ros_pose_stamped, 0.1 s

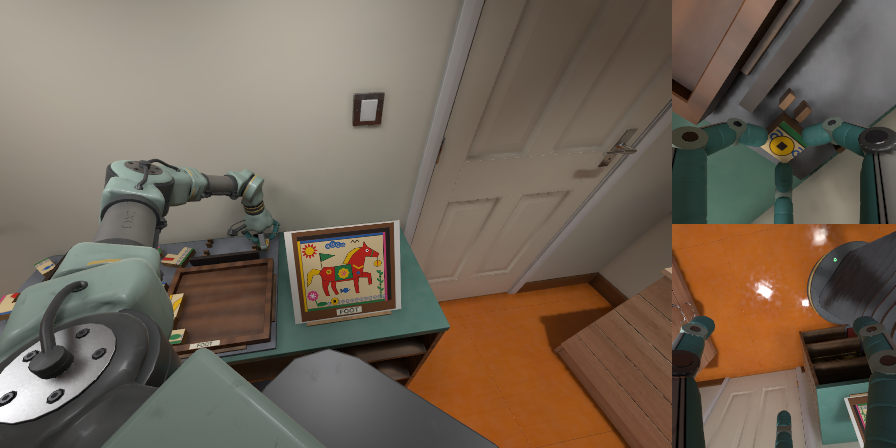R 266 -382 1098, 0 0 -100, 0 100 0, 142, tips 0 -82 147, 71 41 147, -71 41 147. L 463 563 794, -1 0 -100, -34 94 0, 37, tips 0 27 133, 23 -12 133, -23 -14 132. Base. Camera 96 44 1420, 63 39 -68, 52 -85 0
right_pose: {position: {x: 0.2664, y: -0.3822, z: 1.0981}, orientation: {x: -0.001, y: -1.000, z: 0.000, w: 0.002}}
right_gripper: {position: 0.1421}
right_thumb: {thumb_x: 0.0000, thumb_y: -0.0818, thumb_z: 0.1467}
right_index: {index_x: 0.0707, index_y: 0.0408, index_z: 0.1467}
right_middle: {middle_x: -0.0707, middle_y: 0.0408, middle_z: 0.1467}
left_pose: {position: {x: 0.4633, y: 0.5626, z: 0.7940}, orientation: {x: 0.173, y: -0.985, z: -0.001, w: 0.003}}
left_gripper: {position: 0.0370}
left_thumb: {thumb_x: 0.0000, thumb_y: 0.0270, thumb_z: 0.1330}
left_index: {index_x: 0.0225, index_y: -0.0125, index_z: 0.1326}
left_middle: {middle_x: -0.0230, middle_y: -0.0137, middle_z: 0.1321}
base: {forward: 0.0000, left: 0.0000, turn_left: 0.000}

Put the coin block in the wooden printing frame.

right_pose: {position: {x: 0.2663, y: -0.3821, z: 1.0982}, orientation: {x: -0.002, y: -1.000, z: 0.000, w: 0.001}}
left_pose: {position: {x: 0.4623, y: 0.5630, z: 0.8153}, orientation: {x: 0.169, y: -0.986, z: -0.002, w: 0.000}}
left_gripper: {position: 0.0220}
left_thumb: {thumb_x: 0.0000, thumb_y: 0.0206, thumb_z: 0.1294}
left_index: {index_x: 0.0155, index_y: -0.0087, index_z: 0.1289}
left_middle: {middle_x: -0.0159, middle_y: -0.0090, middle_z: 0.1283}
base: {forward: 0.0000, left: -0.0001, turn_left: 0.000}
